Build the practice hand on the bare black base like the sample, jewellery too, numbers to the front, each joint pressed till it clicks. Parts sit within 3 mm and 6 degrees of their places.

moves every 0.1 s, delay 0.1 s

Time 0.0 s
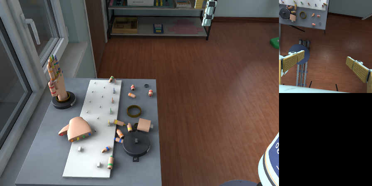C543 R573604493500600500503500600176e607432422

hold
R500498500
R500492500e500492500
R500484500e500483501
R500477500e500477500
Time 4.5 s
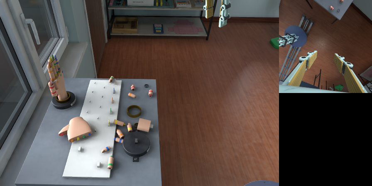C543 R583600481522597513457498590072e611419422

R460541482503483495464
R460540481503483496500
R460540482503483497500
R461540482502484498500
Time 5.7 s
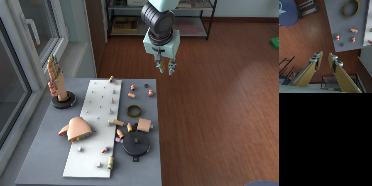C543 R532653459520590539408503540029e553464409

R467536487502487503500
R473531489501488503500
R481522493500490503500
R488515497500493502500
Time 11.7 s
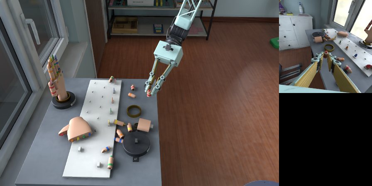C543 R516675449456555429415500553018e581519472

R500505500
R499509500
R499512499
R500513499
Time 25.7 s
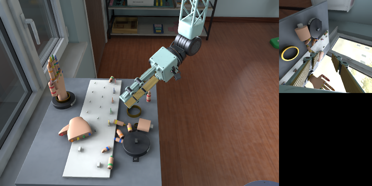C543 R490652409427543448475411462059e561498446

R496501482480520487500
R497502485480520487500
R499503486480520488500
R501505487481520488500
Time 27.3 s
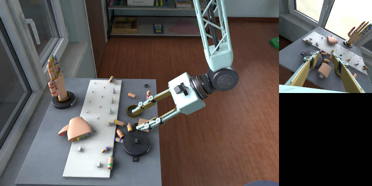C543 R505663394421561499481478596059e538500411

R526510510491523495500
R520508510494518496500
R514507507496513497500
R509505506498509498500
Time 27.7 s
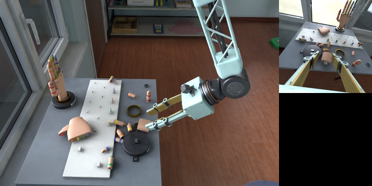C543 R516668398427567513513494599059e534503404

R505503504500506499500
hold
hold
hold
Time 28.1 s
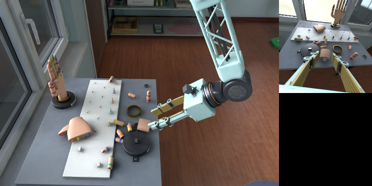C543 R518669399429568519522496598059e532504401

hold
hold
R499506500498500497500
R497513501497500495500
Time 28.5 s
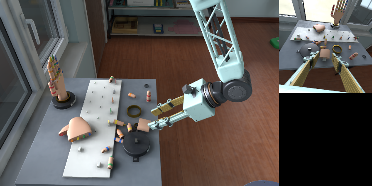C543 R518669399430568519522495597059e532504401

R495519502496500494500
R495522501496499494500
R496519501498499495500
R497514501499500497500
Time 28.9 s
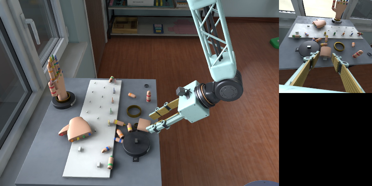C543 R516677400434574515521499598059e533504402

R498509500
R499505500
R499502500
hold
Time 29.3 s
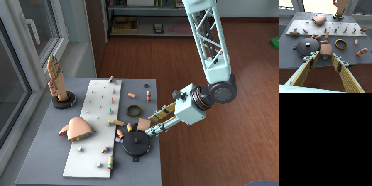C543 R516681400436576515521499598059e532506402

hold
R500500500500500500460
R500500500500500500460
R500500500500500500460
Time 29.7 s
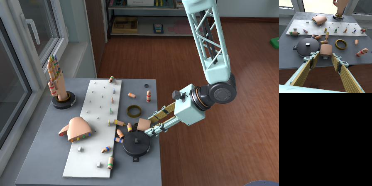C543 R515681400436576515521499598054e532506402

R500500500500500500490
R500500500500500500490
R500500500500500500490
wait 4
R500493500
R500485500500500499500
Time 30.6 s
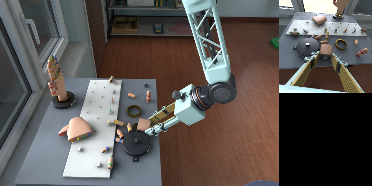C543 R515681400436576515521499598053e532506402

R499478499499499493500
R497475497498497488500
R495474495498496484500
R493475493498496482500
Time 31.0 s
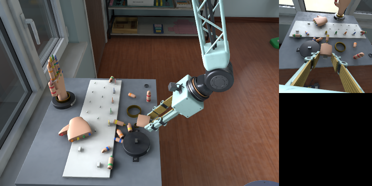C543 R515672399444582512519499598053e536491400

R491477491498496480500
R491479490498496480500
R491482490498497480500
R489485490498497481500
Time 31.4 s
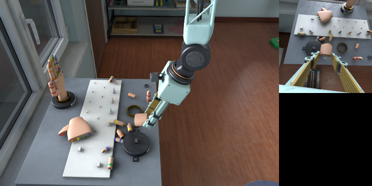C543 R511663396467594506512498599053e544467390

R489487491499496481500
R489488491499496481500
R489490490499497481500
R489492491499498480500
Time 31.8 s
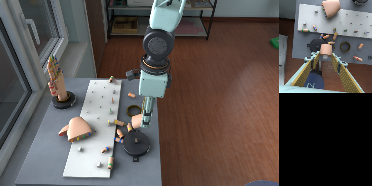C543 R507658392495600503507498600053e545460381

R489494490499498480500
R489495490499498479500
R490497490499498479500
R490500491500498479500
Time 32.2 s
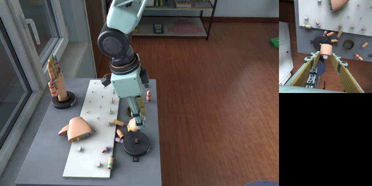C543 R502654388526597501503498600053e539468376

R491501491500499479500
R492503492500499480500
R493505493499500480500
R494507493499500481500
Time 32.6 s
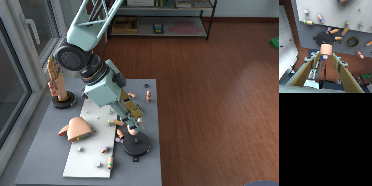C543 R498654384553585500501499600053e529488371

R494509494500500482500
R495512494500500483500
R496514495500501483500
R498516497500501485500
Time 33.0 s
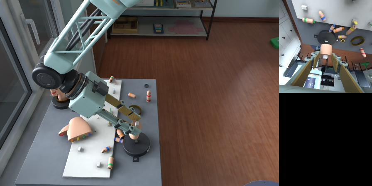C543 R495657382573569499501500600053e521516369

R500517498500501487500
R501515499500501491500
R501513500500500494500
hold
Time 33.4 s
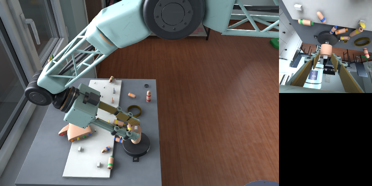C543 R494662381583556498503500600053e518542369

hold
R501501500
hold
R500501500
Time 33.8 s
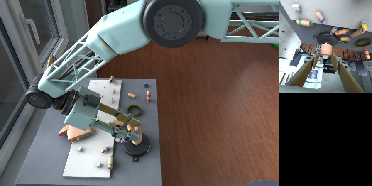C543 R495663381583555498502500600053e518547369

R499502500
R499505501
R500507501
R500507500
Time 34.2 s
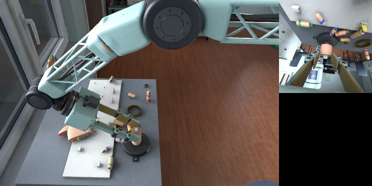C543 R494665381583555498502500600053e518548369

R500507500
R500506500
hold
R500502500
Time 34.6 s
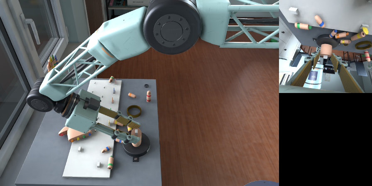C543 R495667381584555498503500600054e518551369

R500500500500500500500
hold
hold
R500504500
R501508500
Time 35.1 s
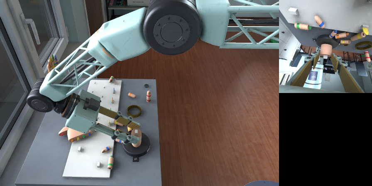C543 R495667381584555498503500600053e519552369

R501510500500500501500
R502509500500500502500
R503509500500500503500
R504511500500500504500
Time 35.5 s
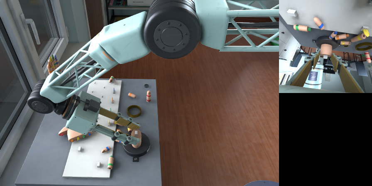C543 R494669381584555498503500600053e519554369

hold
hold
R502507500499500500500
R501503500499500499500
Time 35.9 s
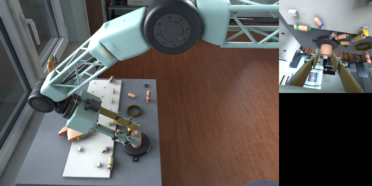C543 R495669381583556498503500600053e519551369

R501501500
R500499500500500499500
hold
hold
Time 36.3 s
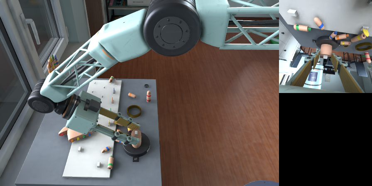C543 R494669381583555498503500600053e519553369

R500499500500500499510
hold
hold
hold
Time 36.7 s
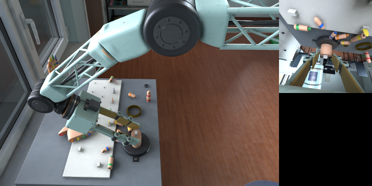C543 R494669381583555498503500600064e519553369

R500500500
R498494500
R495487501500501501500
R493482504501503505500
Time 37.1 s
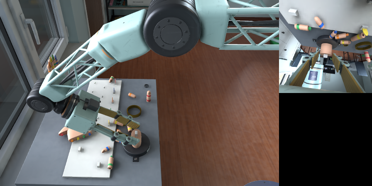C543 R494667381584555498503500600064e519553369

R494481510502505510518
R496484518504507514500
R497490525505509517500
R499495532505510520500
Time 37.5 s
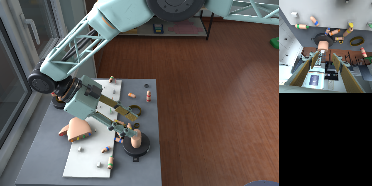C543 R492660386575566494511496599069e519534373

R500498537506510522500
R502501540506511523500
R502505541506511524500
R504509544507511524500
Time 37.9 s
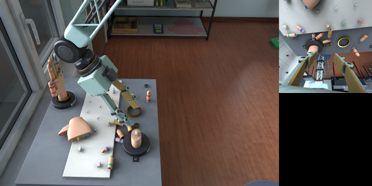C543 R493661402551586491528493596082e527506386

R504511544507511524500
R503515540507511524500
R503517536507511522500
R502516526506509518500
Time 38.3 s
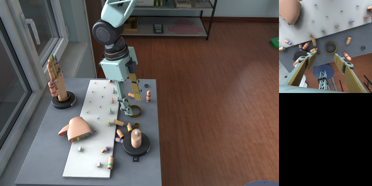C543 R495667420519598494546497589082e538486399

R501515517505506513500
R500512508504503509500
R499509502503502505500
R499504500
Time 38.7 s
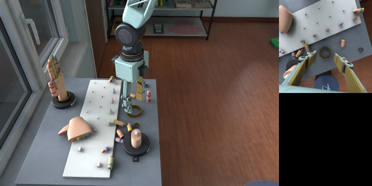C543 R496673426501600499553500585082e542482406

R500502500500500501500
hold
R500500500500500500500
hold
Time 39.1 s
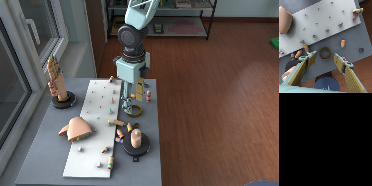C543 R496673426500600500554501584082e542482406

hold
R500505500500499500500
R500510499
R500515499500498500500
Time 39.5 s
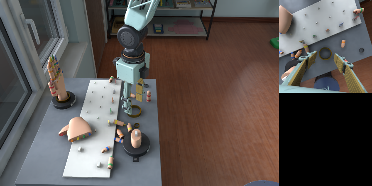C543 R496675426500600500553500585082e542483406

R500516500
R500514500
R500511500
R500507499
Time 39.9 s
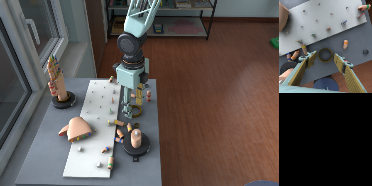C543 R495681426500600500552500586082e540488407

R500505500
hold
hold
R500500500500500500460
R500500500500500500460
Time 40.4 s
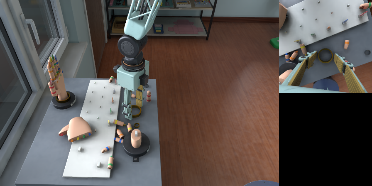C543 R496683426500600500552500585082e539490407

R500500500500500500460
R500499500500500500460
R500500500500500500460
R500500500500500500490
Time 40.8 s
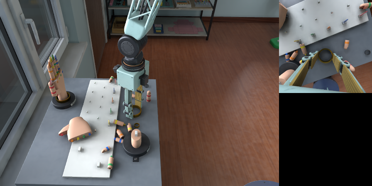C543 R496682426500600500552500585065e539490407

R500500500500500500490
R500500500500500500490
hold
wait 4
R500493500
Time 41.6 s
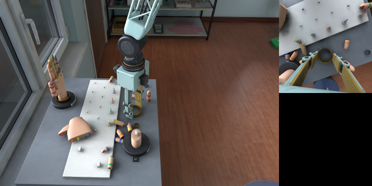C543 R496683426500600500552500586065e539490407

R500485498
R501474492500504500500
R501468484500508499500
R501464472500510499500
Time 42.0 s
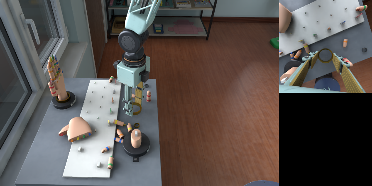C543 R496675424499600500555501583065e541485405

R503466462500512499500
R504471454500513499500
R503475451499514499500
R503481449499514498500
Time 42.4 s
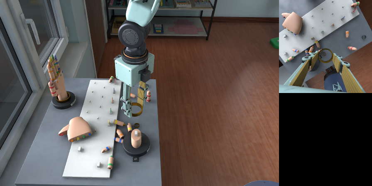C543 R497661407499600501569500572065e543470393

R504486449498514498500
R504493455498513499500
R502499463498512500500
R502505475498509500500
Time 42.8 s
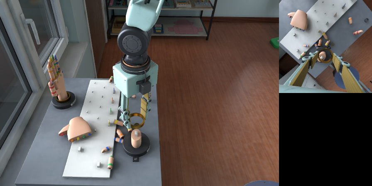C543 R498656387500600501583499556065e543463377

R501508484499506499500
R500509492499504499500
R499507496499503500500
R500504499
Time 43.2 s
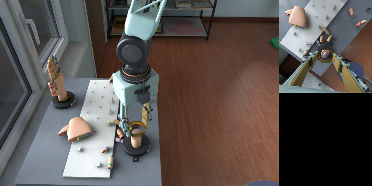C543 R498659381501600500587499549065e541464372

hold
hold
hold
R500506500
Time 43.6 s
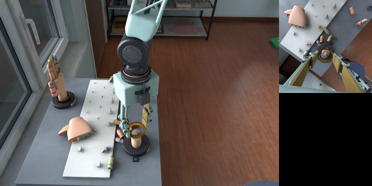C543 R498660381500600500588500548065e540465372

R500514500
R500524500
R500530500
R500529500
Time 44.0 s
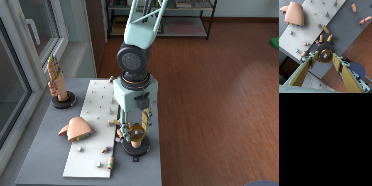C543 R498667381501600500588499548065e538470373

R500523500
R500515500
R500510500
R500507500
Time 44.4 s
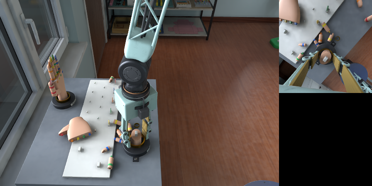C543 R498676381500600500588500548065e534479374

R500505500
hold
hold
R500500500500500500511
hold
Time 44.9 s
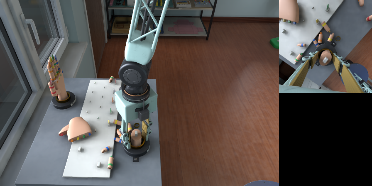C543 R498678381500600500588500548065e533481374

hold
hold
hold
hold
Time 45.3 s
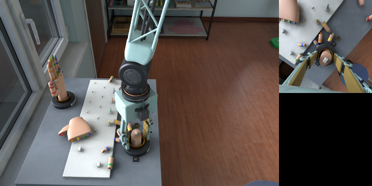C543 R498678381500600500588500548076e533481374

R500499500
R500494500
R500486500
R495473500502500500500
R488465500504500499535
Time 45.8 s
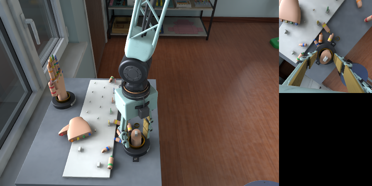C543 R498674381500600500588500548076e534478374

R474465499508500499500
R461471500511500500500
R451479500515501501500
R447485501518501503500
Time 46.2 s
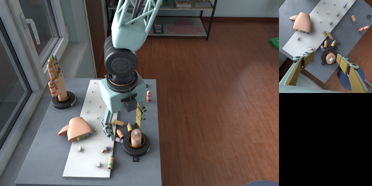C543 R486660381500599511588495548111e537469366

R444493501520501505500
R444498502521501508500
R445505503521502511500
R446511504521502513500
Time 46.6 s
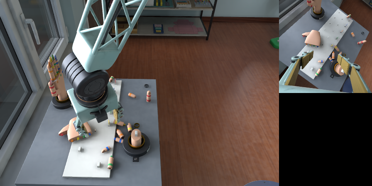C543 R463657382495593536589488543111e532477351

R453517505520501514500
R461521504518500514500
R474520504514499511500
R485518503509498508500
